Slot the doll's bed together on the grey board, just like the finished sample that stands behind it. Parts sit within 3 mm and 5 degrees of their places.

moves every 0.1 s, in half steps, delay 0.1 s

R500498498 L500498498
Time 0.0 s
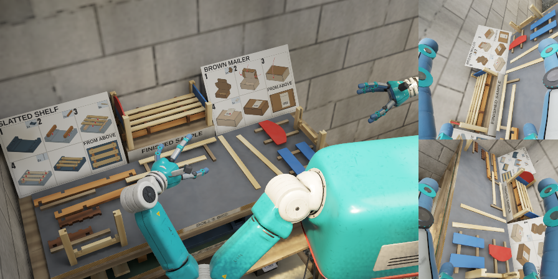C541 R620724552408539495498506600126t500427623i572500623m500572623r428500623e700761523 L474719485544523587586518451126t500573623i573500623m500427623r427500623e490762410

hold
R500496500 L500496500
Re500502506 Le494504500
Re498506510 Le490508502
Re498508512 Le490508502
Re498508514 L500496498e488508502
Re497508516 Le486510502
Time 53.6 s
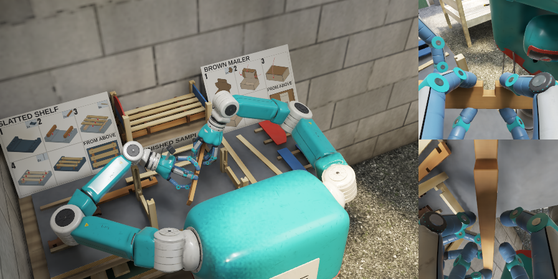C541 R485768537459589480562511422041t500473623i526500623m500527623r474500623e568752569 L478770518592538491516441421039t500525623i526500622m500473622r473500622e392765463

Rt500504500m500495500r505500500 Li477499489r523499489
Rt500504500i494500500r505500500 Li477499489r523499489
Rt500504500i494500500m500495500r505500500 Li477499489r523499489
Rt500504500i494500500m500495500r505500500 Li477499489r523499489
Rt500504500i494500500m500495500r505500500 Li477499489r523499489
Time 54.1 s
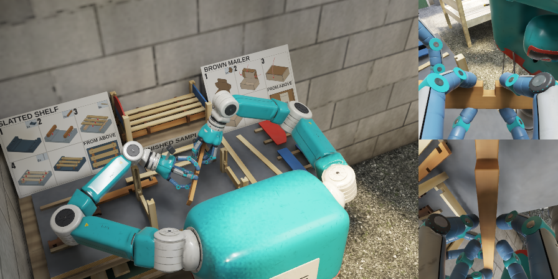C541 R485768537459589480562511422030t500478623i520500624m500521623r479500623e568752569 L478770518592538491516441421039t500525623i526500622m500473622r473500622e392765463

Rt500504500i494500500m500495500r505500500 Li477499489r523499489
Rt500504500i494500499m500495500r505500500 Li477499489r523499489
Rt500504500i499500499m500495500r506500500 Li477499489r523499489
Rt500504500m500495500r500500499 Li477498489r523498489
Rt500507496i486500493m500489494r513500493 Li477498489r523498489
Rt500514492i474500485m500477486r524500485 Li477498489r523498489
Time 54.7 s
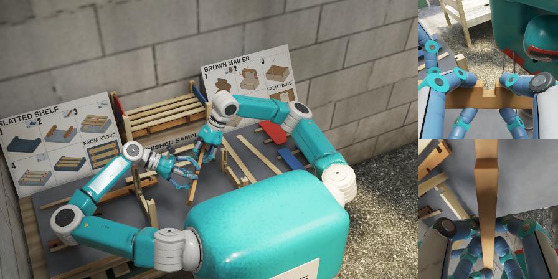C541 R485768536459589480562511422019t500484623i516500623m500516624r484500624e568752569 L478770518592538491516441421039t500525623i526500622m500473622r473500622e392765463

Rt500520487i467500477m500470477r531500478 Li477498489r523498489
Ri470500479m500472480 Li477498489r524498489
Li477498489r523498489
Li477498489r523498489
Rm500472480 Li477498489r523498489
Lt500487495i482499493m500519492r518499493
Lt500496498i494500498m500507498r506500498
Lt500501500i501500500m500499500r499500500
Lt500502500i502500500m500498500r498500500
Lt500503500i503500500m500497500r497500500
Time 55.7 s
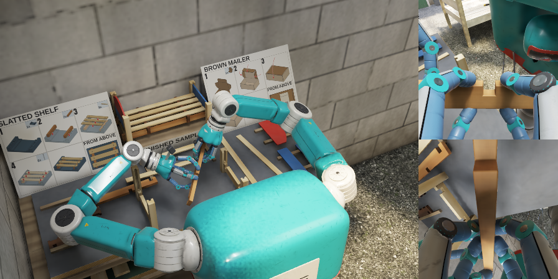C541 R485768536460589480562511422014t500486622i513500622m500513622r486500623e568752569 L478769518592538491516441421043t500527623i528500623m500471623r471500622e392765463

Lt500504500i503500500m500496500r496500500
Li503500500
hold
Lt500502500r501500500
Li502500500r500500501
hold
Lt500501500m500499500
L500496500r499500500
L492494500
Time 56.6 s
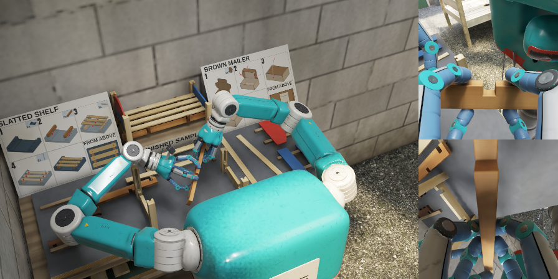C541 R485768537459589480562511422014t500486622i513500622m500513622r486500623e568752569 L478769518592538491516441421053t500533623i533500623m500467623r467500623e392765463

L480488501
L462482503
L452478504498498502500
L450476506490492502500
L452476506482486503500
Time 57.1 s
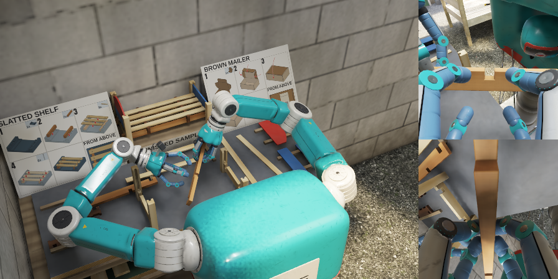C541 R485768537459589480562511422014t500486622i513500622m500513622r486500623e568752569 L469766519592539491518440422054t500533623i533500623m500466623r466500623e391763461

L460482505470476507500
L470486505460468509500
L476490505456462510500
R502496500500502500500 L480490503454460510500
R502492504498510498500 L482492503452460510500
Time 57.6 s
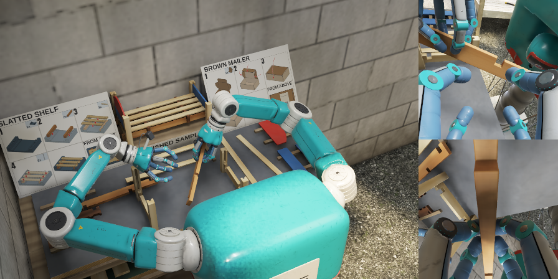C541 R485768537459589480562511422014t500486622i513500622m500513622r486500623e568752569 L459762521590543503540421454054t500533623i533500623m500466623r466500623e389755454

R504490508494520494500t500518489i471500480m500472479 L482490505452460510500
R504488514488534490500 L480490505450458510500
R502488514484546487500 L482490503450458510500
R498494506482554487500 L482490505450460510500
R492504496482556485500 L480490505452460512500e506462494
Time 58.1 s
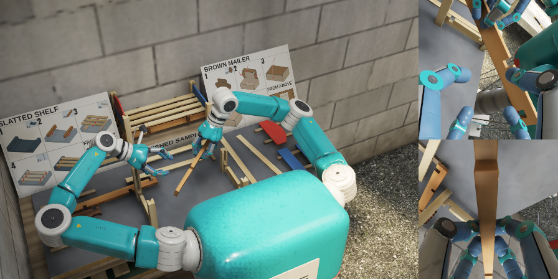C541 R485766540461590483537498407014t500486622i513500623m500513622r486500623e568749569 L454760523583555514553416512054t500533623i533500623m500466623r466500623e389746448

R487520480482556485500 L480490505452458512500e508460496
R485532463484554485500 L482490505452458510500
R488548448484550485500 L482490505452460510500
R492560440486544488500 L482490505452460510500
R496570436488534492500 L482490505450458512500
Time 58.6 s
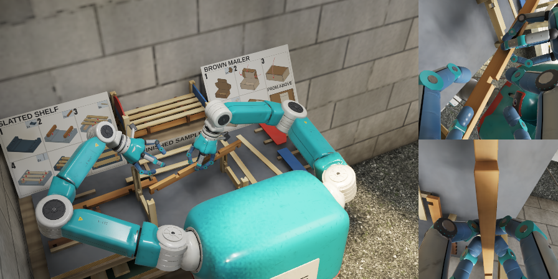C541 R482773533465593486491482402014t500486622i513500623m500513622r486500623e563749567 L449759525573567516546436561054t500533623i533500623m500466623r466500623e391737449

R498572440490526494500 L480490507450458512500
R499566456494518496500 L482490507452458512500
R501552474498510498500 L482490507452460510500
R502536486498504498500 L484490505456462510500
R500520496 L486492506462466509500
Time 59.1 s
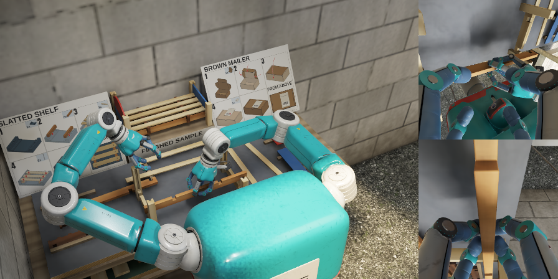C541 R481793520467594487468476408014t500486622i513500623m500513622r486500623e559758565 L442757526561579506515481597054t500533623i533500623m500466623r466500623e394731455

R500508498500500500500 L488494504472476507500
L492494500482486505500
L498494498490492502500
hold
hold
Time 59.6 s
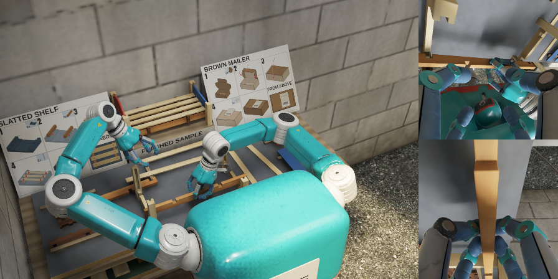C541 R481795520468594487468476408014t500486622i513500623m500513622r486500623e558760565 L440756527557582500499501600054t500533623i533500623m500466623r466500623e397728459

hold
R502500498500502502500
R502506496
R502508496500500502500
R502506494500500502500
R502504494
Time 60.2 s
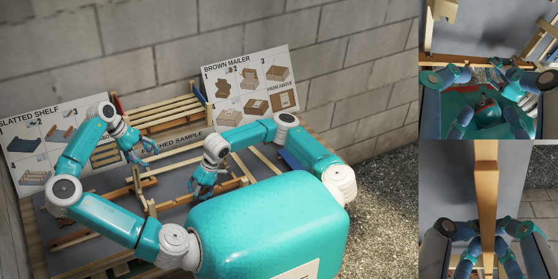C541 R481796519466593487468475409014t500486622i513500623m500513622r486500623e559761565 L440756527557582500499501600054t500533623i533500623m500466623r466500623e396728459

R502502494
R502500498
R500498502
R498498504
hold
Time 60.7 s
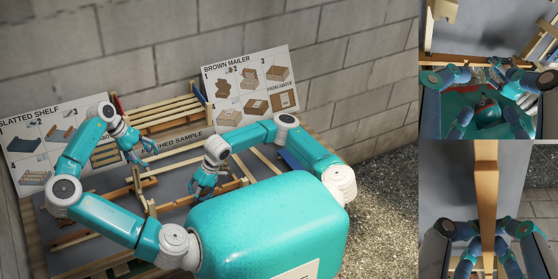C541 R482797519466593487468475409014t500486622i513500623m500513622r486500623e559762565 L440756527557582500499501600054t500533623i533500623m500466623r466500623e396728459

R500500498i472500481m500471478
R502500496
R504500494
hold
hold
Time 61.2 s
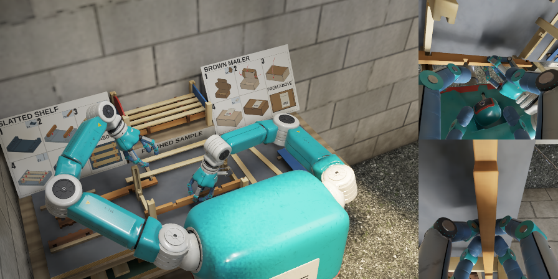C541 R482798519466593487468475409014t500486622i513500623m500513622r486500623e559762565 L440756527557582500499501600054t500533623i533500623m500466623r466500623e396728459

R500498500
R498500502
R498500502
R500498498
R502498496
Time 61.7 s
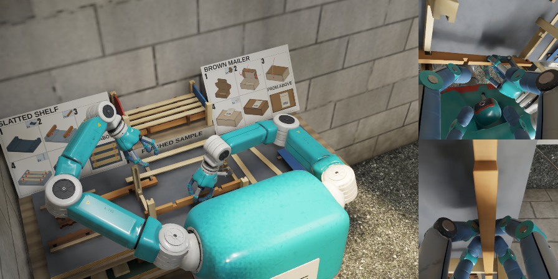C541 R481799519466593486468475409014t500486622i513500623m500513622r486500623e559763565 L440756527557582500499501600054t500533623i533500623m500466623r466500623e396728459

R500502496
R498504496
R498504498500500498500
R500502498
R500502496
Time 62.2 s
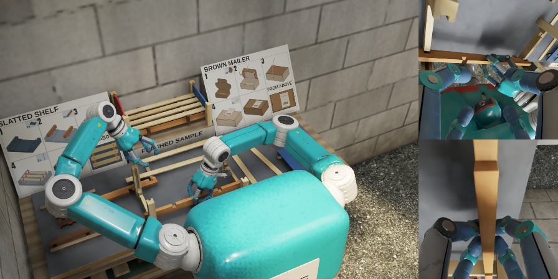C541 R481800519467593487468475409014t500486622i513500623m500513622r486500623e559763565 L440756527557582500499501600054t500533623i533500623m500466623r466500623e397728459

R498500494
R500500498
R502498502
R504500504
R504500504
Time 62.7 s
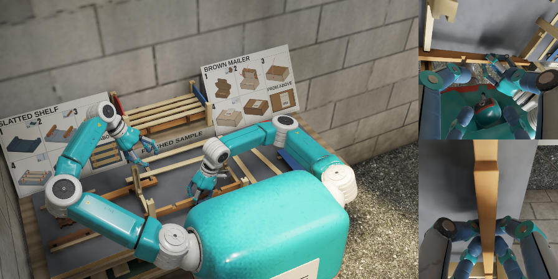C541 R481801519467593487467475409014t500486622i513500623m500513622r486500623e559764565 L440756527557582500499501600054t500533623i533500623m500466623r466500623e397728459

R502500500
R500498496
R498498492
R498500492
R500500498
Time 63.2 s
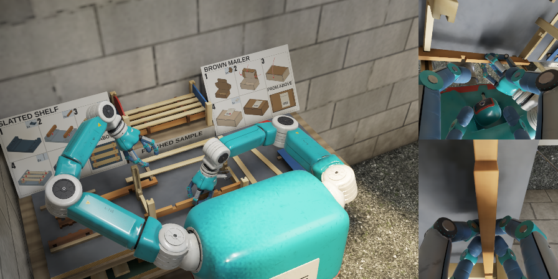C541 R481801518467593487468475409014t500486622i513500623m500513622r486500623e559764565 L440756527557582500499501600054t500533623i533500623m500466623r466500623e397728459

R502500502
R504500504
R506502506 L500498500
R504502502
R500500496
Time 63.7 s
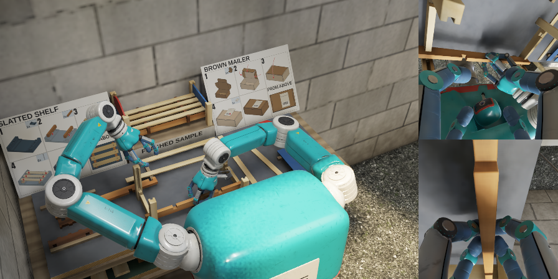C541 R482802519467593486467475409014t500486622i513500623m500513622r486500623e559765565 L440756527557582500499501600054t500533623i533500623m500466623r466500623e396728459

R498500492
hold
R502498496
R506498500
R506500504
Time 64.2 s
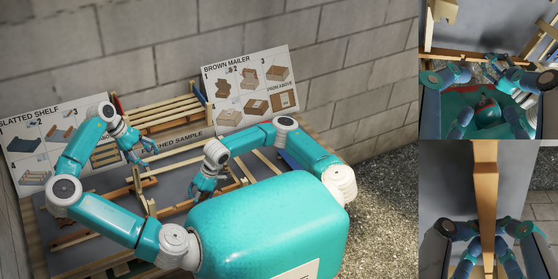C541 R481802519467593487468475409014t500486622i513500623m500513622r486500623e559765565 L440756527557582500499501600054t500533623i533500623m500466623r466500623e397728459

R504500504
R502500500
R500502496
R498502494
R498502494i473501482m499471477
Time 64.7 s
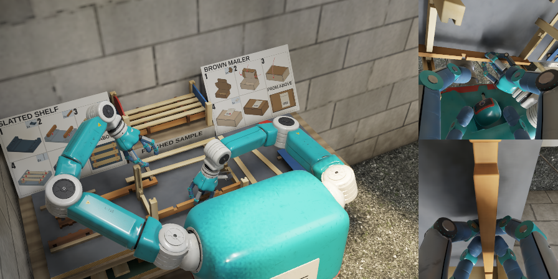C541 R482803519467593487467475409014t500486622i513500623m500513622r486500623e560765565 L440756527557582500499501600054t500533623i533500623m500466623r466500623e397728459

hold
R502500500
R504502502
R504502504
R500498498
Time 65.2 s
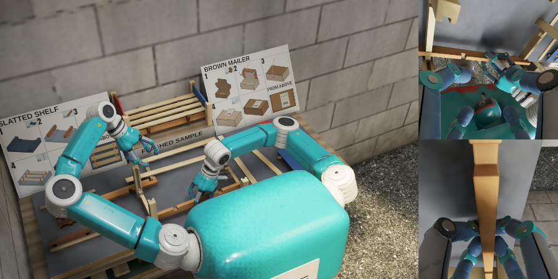C541 R482803519467593487468475409014t500486622i513500623m500513622r486500623e560765565 L440756527557582500499501600054t500533623i533500623m500466623r466500623e397728459

hold
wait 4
R500496498
R500494498
R500492498
R500490498
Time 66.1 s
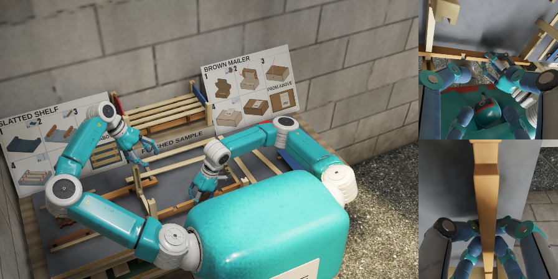C541 R482803519467593487467476409014t500486622i513500623m500513622r486500623e559765565 L440756527557582500499501600054t500533623i533500623m500466623r466500623e397728459

R500490498
R500490500
R502492500
R502494498
R500494498
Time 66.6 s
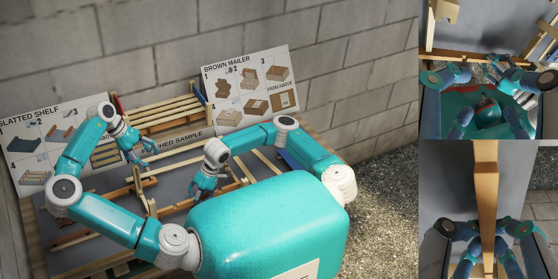C541 R482801519467593487468475409014t500486622i513500623m500513622r486500623e559764565 L440756527557582500499501600054t500533623i533500623m500466623r466500623e397728459

hold
hold
hold
L510500502504506498500
L522506509508516496500
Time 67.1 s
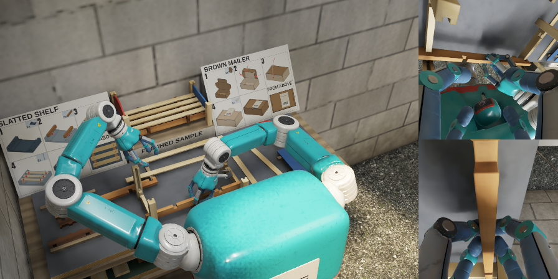C541 R482801519467593487468475409014t500486622i513500623m500513622r486500623e559764565 L440756527557582500499500600054t500533623i533500623m500466623r466500623e397728459

L537512519514528492500
L549516528520536489500
L559520532526544487500
L567522534528550487500
L569524534528552487500
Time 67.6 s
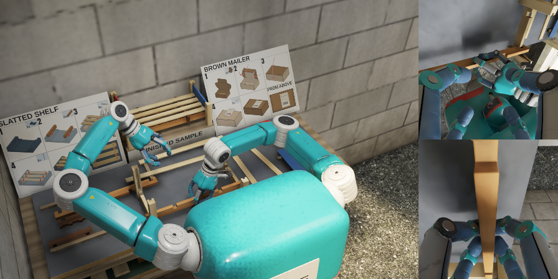C541 R482801519467593487468475409014t500486622i513500623m500513622r486500623e559764565 L452761535563577495530481593054t500533623i533500623m500466623r466500623e398733468

L569524536531552485500
L569522536531550485500e536532567
L569524536529550485500e544526568
L569524536528552487500
L569524536531552485500
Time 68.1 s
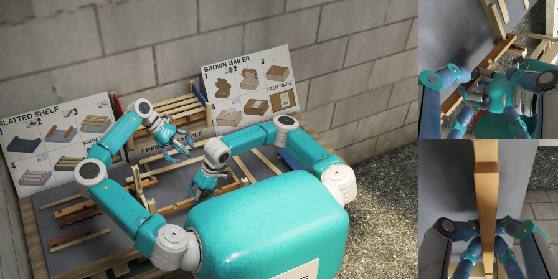C541 R482801519467593487468475409014t500486622i513500623m500513622r486500623e559764565 L469767544567573485563456564054t500533623i533500623m500466623r466500623e407741487

L571524538531552485500
L569522536528550487500
L565520534526546487500
L557518530524542489500
Ri473501482m499471477r530501478 L539512521518530493500
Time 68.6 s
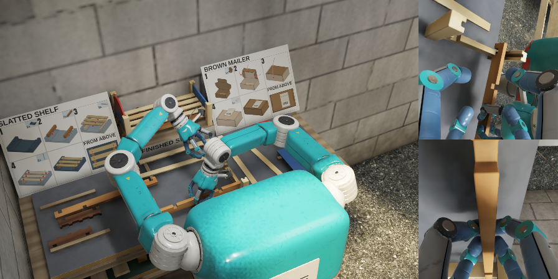C541 R482801519467593487468475409014t500486622i513500623m500513622r486500623e559764565 L489775555565570470575435511054t500533623i533500623m500466623r466500623e426749505

Ri473501482m499471477r530501478 L528506513514520494500
Ri473501482m499471477r530501478 L512502504
Ri473501482m499471477r530501478
Ri473501482m499471477r530501478 L500498498500500500500
Ri473501482m499471477r530501478
Ri473501482m499471477r530501478
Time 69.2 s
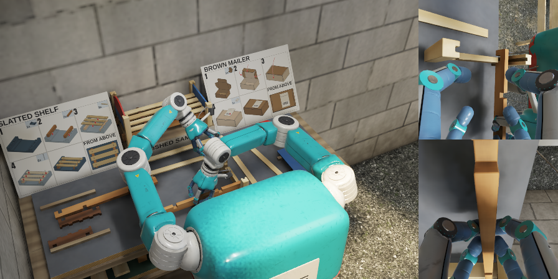C541 R482801519467593487468475409014t500486622i513500623m500513622r486500623e559764565 L494777558563571468574433496054t500533623i533500623m500466623r466500623e434751509

R496498498i473501482m499471477r530501478
R492498496498500500500i473501482m499471477r530501478
R494500496i473501482m499471477r530501478
R498504498i473501482m499471477r530501478
R500504498i473501482m499471477r530501478
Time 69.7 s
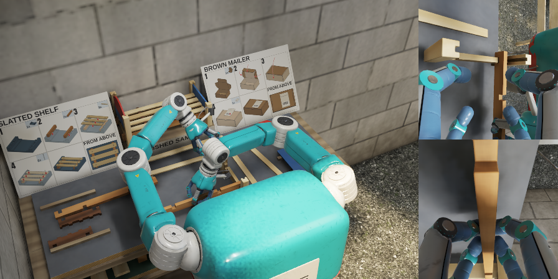C541 R480801519467593486468474409014t500486622i513500623m500513622r486500623e558764565 L494777558563571468574433496054t500533623i533500623m500466623r466500623e435751509

Ri473501483m499471477r530501478
Ri473501483m499471477r530501478
R502498498i473501483m499471477r530501478
Ri473501483m499471477r530501478
R502498498i473501482m499471477r530501478
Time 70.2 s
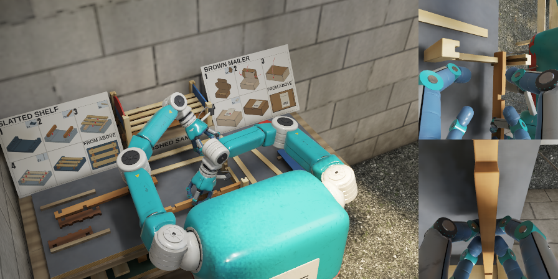C541 R480802518467593486468474409014t500486622i513500623m500513622r486500623e558765565 L494777558563571468574433496054t500533623i533500623m500466623r466500623e435751509

R502498498i473501482m499471477r530501478
R500498498i473501482m499471477r530501478
R498498500i473501482m499471477r530501478
R498498500i473501482m498471477r530501478
Ri473501482m498471477r530501478
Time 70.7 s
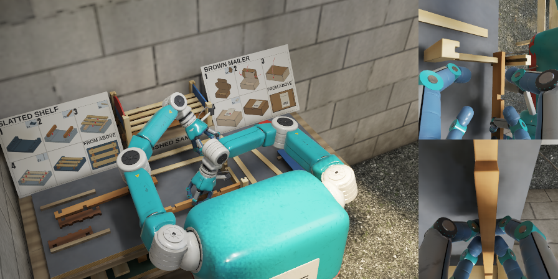C541 R480802519467593486468474409014t500486622i513500623m500513622r486500623e558765565 L494777558563571468574433496054t500533623i533500623m500466623r466500623e434751509

R502498498i473501482m498471477r530501478
Ri473501482m498471477r530501478
R504498496i473501482m498471477r530501478
R502498498i473501482m498471477r530501478
Ri473501482m498471477r530501478
R498498500500500502500i473501482m498471477r530501478
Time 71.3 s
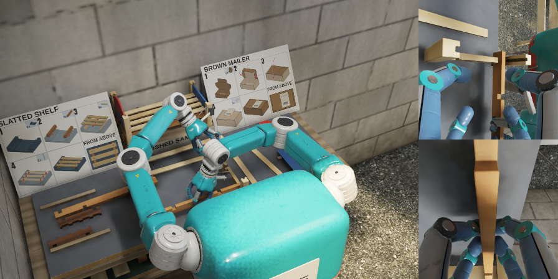C541 R481803518467593486468474409014t500486622i513500623m500513622r486500623e559765565 L494777558563571468574433496054t500533623i533500623m500466623r466500623e435751509

Ri473501482m498471477r530501478
Ri473501482m498471477r530501478
R502498498i473501482m498471477r530501478
Ri473501482m498471477r530501478
R504498496500502500500i473501482m498471477r530501478
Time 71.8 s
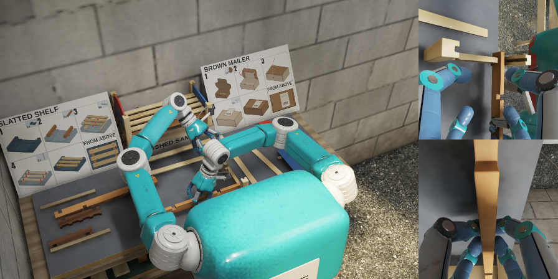C541 R480803519466593486468474409014t500486622i513500623m500513622r486500623e559766565 L494777558563571468574433496054t500533623i533500623m500466623r466500623e435751509

R502498498i473501482m498471477r530501478
R500498500500500500500i473501482m498471477r530501478
R498498500500498500500i473501482m498471477r530501478
R496498500i473501482m498471477r530501478
R498498498i473501482m498471477r530501478
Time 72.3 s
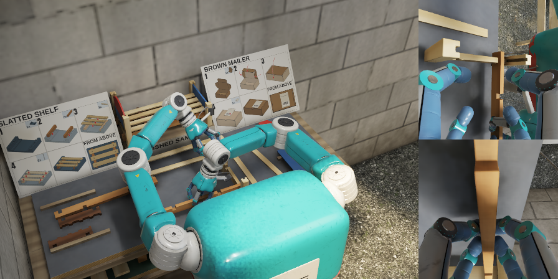C541 R481803519466593485468474409014t500486622i513500623m500513622r486500623e559766565 L494777558563571468574433496054t500533623i533500623m500466623r466500623e435751509

R502498498i473501482m498471477r530501478
R506498496500502502500i473501482m498471477r530501478
Ri473501482m498471477r530501478
R502498498i473501482m498471477r530501478
R498498500500498500500i473501482m498471477r530501478
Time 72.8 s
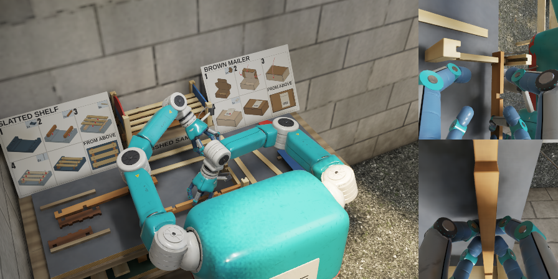C541 R481803518465593486467474409014t500486622i513500623m500513622r486500623e559766565 L494777558563571468574433496054t500533623i533500623m500466623r466500623e435751509

R498502500i473501482m498471477r530501478
R500504498t500517489i473501482m498471477r530501478
R500508498i473501482m498471477r530501478
R500508498i473501482m498471477r530501478
Ri473501482m498471477r530501478
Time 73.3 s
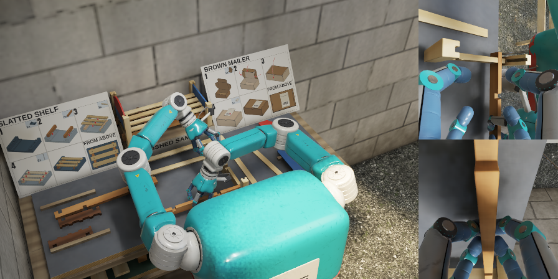C541 R480805519465593485468474409014t500486622i513500623m500513622r486500623e559767565 L494777558563571468574433496054t500533623i533500623m500466623r466500623e435751509

Ri473501482m498471477r530501478
Ri473501482m498471477r530501478
Ri473501482m498471477r530501478
R500498498i473501482m498471477r530501478
Ri473501482m498471477r530501478
Ri473501482m498471477r530501478
Ri473501482m498471477r530501478
Rt500515491i475501484m498473480r528501481 Lt500502500i502500500m500498500r498500500
Rt500507496i488501494m499486492r514500493 L492490502502500502500t500505500i505500500m500495500r495500500
Rt500499500i501500500m500501500r499500500 L478484505
Rt500498500i502500500m500502500r498500500 L458472509504502506500
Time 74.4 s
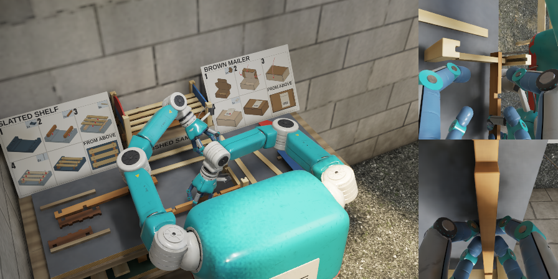C541 R480805519465593485468474409015t500485622i513500623m500513622r486500623e559767565 L493776558563571468574433496057t500535623i535500623m500465623r465500623e435750509

Rt500498500i503500500m500503500r497500500 L436460512506502510500
Rt500497500i503500500m500503500r497500500 L419450517508502512500
R502496500t500490501i513500500m500511500r489500500 L409446519510504514500
R508486502t500483501i518500499m500517500r484500500 L403452515513504516500
R512470504t500488501i514500500m500513501r488500500 L402464505515504521500
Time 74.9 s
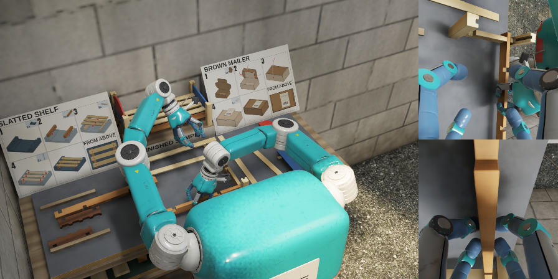C541 R480805518465593485468474409022t500482622i517500623m500517623r482500623e560767565 L477767562557577471579439492063t500538623i538500623m500462623r462500623e435741508

R516452513498506502500t500495500i507500500m500507500 L398480493519504525500
R521436523494514504500m500502500r498500500 L399496483525504529500
R527424541488524508500 L397510476527502531500
R526418555484534511500 L397518470529502533500
R528414569480544513500 L395520468531504533500
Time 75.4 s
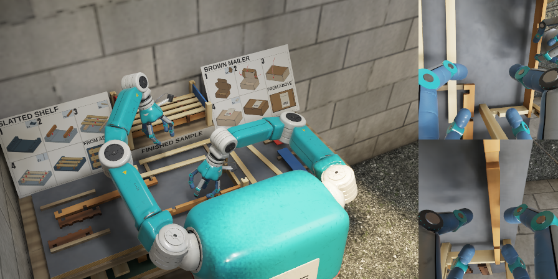C541 R484794523462591485462470412048t500469623i531500623m500531623r469500623e567762568 L449762561537592485590460480063t500538623i538500623m500462623r462500623e422735499

R526412573477548515500 L395520468531504533500
R525412575475550517500 L395520468529504533500e435494416
R525410577475552517500 L395520468529504533500
R527412577477550517500 L401520469527502531500
R525412575477550517500 L407524467523502527500
